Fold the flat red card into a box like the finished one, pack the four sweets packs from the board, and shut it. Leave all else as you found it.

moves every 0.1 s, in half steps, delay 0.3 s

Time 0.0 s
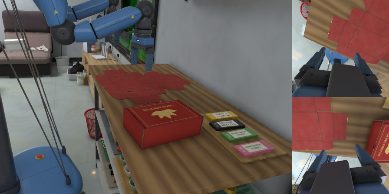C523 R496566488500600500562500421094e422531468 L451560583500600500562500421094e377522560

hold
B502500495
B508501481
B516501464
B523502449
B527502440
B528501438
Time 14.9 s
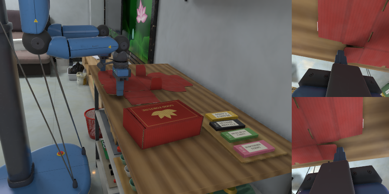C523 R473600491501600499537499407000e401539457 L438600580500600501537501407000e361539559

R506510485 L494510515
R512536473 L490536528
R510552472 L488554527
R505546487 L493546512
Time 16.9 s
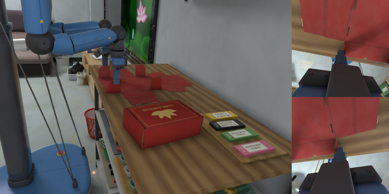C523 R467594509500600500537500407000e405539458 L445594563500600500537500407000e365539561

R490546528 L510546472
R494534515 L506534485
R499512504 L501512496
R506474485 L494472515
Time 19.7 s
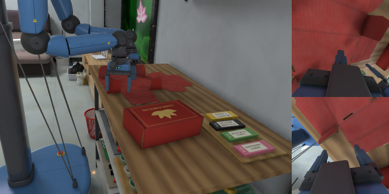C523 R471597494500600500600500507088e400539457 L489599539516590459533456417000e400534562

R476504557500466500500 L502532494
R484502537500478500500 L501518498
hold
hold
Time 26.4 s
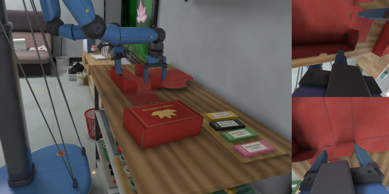C523 R514594527502600500592498539089e446527485 L469588526518588456532453418000e379539560

R450494475
R449502477
R451510477 L500518496
R453518478
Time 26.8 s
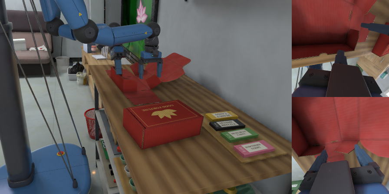C523 R506588523503600501592497539089e436532479 L469588526518588456532453418000e379539560

R456522479498500506477
R469522486499500504500
R485520494501500503500
R496520500
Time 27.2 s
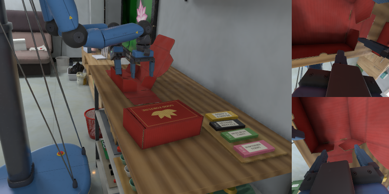C523 R496588519503600501592497539088e427536474 L468588526518588456532453418000e379539560

R502522505500500500500 L501512498501500503540
R507522509 L497482507
R506522513 L495450526504500506500
R505524510 L498454563509500505500
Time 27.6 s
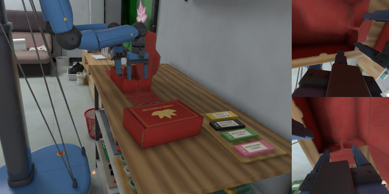C523 R492589518501600501592498539069e425536473 L469588526518588457532453418000e379539560

L497482595512500507500
L496498609516498508500
L494500613518498509500
L494500613518498509500
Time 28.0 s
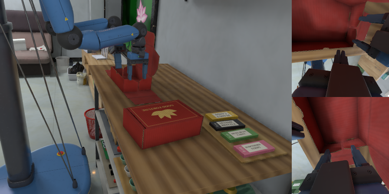C523 R492590519501600500592499539067e426536474 L468580532516590460533457416010e380539561

L495500611517498506500
L493504611517500506500
L490508612518500509500
L485512610516498508500
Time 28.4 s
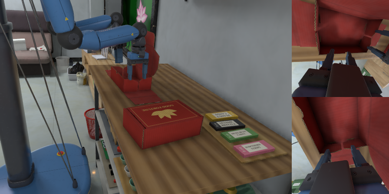C523 R492590519501600500592499540067e426536474 L465580556512595472536469412040e381538563

L481516608514498507500
L475522606515500506500
L472526605515500506500
L470528602514500507500
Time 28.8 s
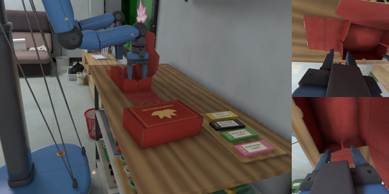C523 R492590519502600500592499540067e426536474 L462581579507598483538482409040e384538566

L471532600514500507500
L473546590513500505500
L478562575509500503500
L489574547506500502500
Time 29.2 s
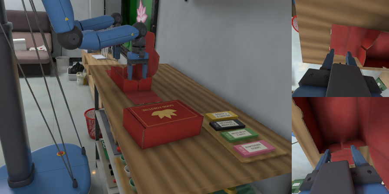C523 R492590519502600500592499540067e426536474 L456586601503600493539492408040e384538569

L497576520504500501500
L500548506
L503516503
hold
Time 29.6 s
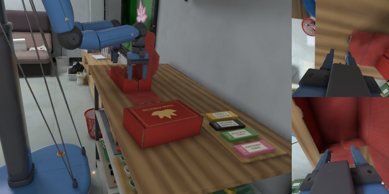C523 R492590519502600500592499540067e426536474 L450600616500600499539499408040e385537572

L504504501
hold
hold
hold
hold
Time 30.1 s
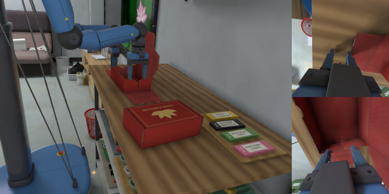C523 R492590519502600500592499540067e426536474 L450604616500600500539500408040e385537572

L505502504
L509504505
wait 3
L505512498
L507520492500498500500
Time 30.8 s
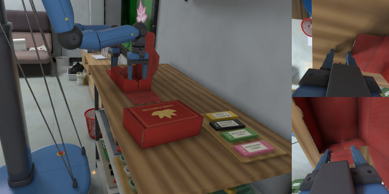C523 R492590519502600500592499540067e426536474 L451604617500600500539500408040e385537572

L509516488
L509506488
L507490492
L507474492
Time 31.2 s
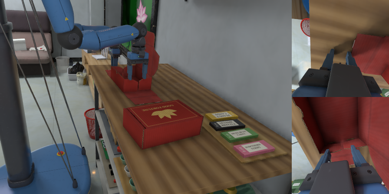C523 R492590519502600500592499540067e426536474 L451606616501600500540500408040e385537572

L509464488
L512462485
L515462478
L515466476
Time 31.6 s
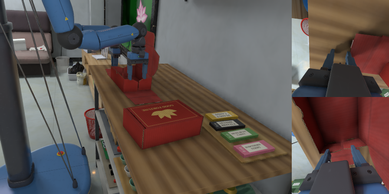C523 R492590519502600499592499540067e426536474 L452603614500600501540501408038e385537571

L507486494
L496512518
L491544529
L491564529
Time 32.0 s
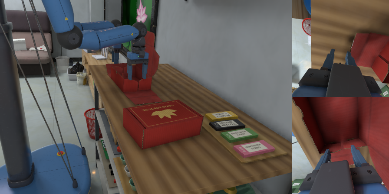C523 R492590519502600500592499540067e426536474 L453595611500600501540501408039e385537570

L496554516
L504532501
L509512493
L510498491
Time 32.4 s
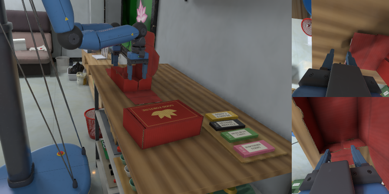C523 R492590519501600500592499540066e426536474 L451602615500600500540500408040e385537572

L508486490
L509476488
L510470485
L513466477
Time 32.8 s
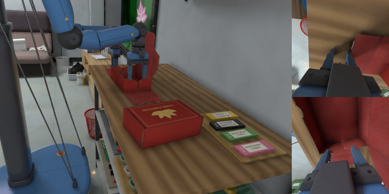C523 R492590519502600500592499540066e426536474 L452605615501600501540500408039e385537572

L516468470
L520472463
L525480450
L530488437
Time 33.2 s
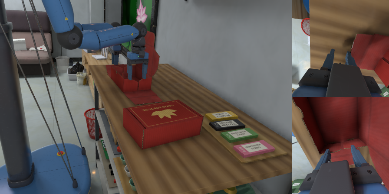C523 R492590519502600500592499540066e426536474 L453598612501600501540501408038e385537571

L530498437
L529506445
L524516453
L519524466
